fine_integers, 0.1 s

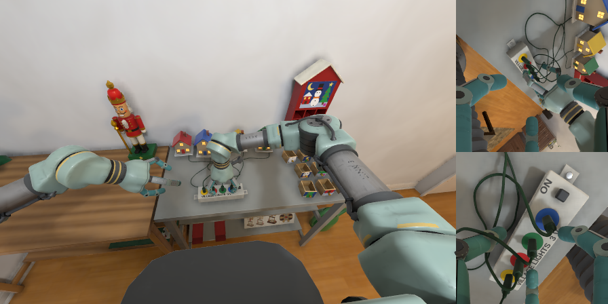R 498 -30 61, 1 -1 -100, -100 1 -1, 74, tips 0 -44 146, 39 23 146, -39 23 146. L 449 154 202, 33 -58 -74, 94 11 33, 72, tips 0 44 146, 38 -22 147, -38 -22 147. Base. Camera 108 -8 637, 72 -8 -69, -11 -99 0
49778,-3020,6103,-22097,22280,-219,7353,0,-4432,14634,3889,2259,14615,-3888,2266,14631,44925,15408,20186,17158,17117,-2417,7194,0,4374,14648,3825,-2202,14680,-3807,-2213,14670,0,0,0

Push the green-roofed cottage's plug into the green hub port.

49779,-3008,6673,-22098,22276,-224,7236,0,-4428,14637,3856,2231,14611,-3828,2220,14627,44930,15398,20178,17166,17120,-2411,7167,0,4411,14674,3775,-2170,14678,-3769,-2176,14668,16,9,2
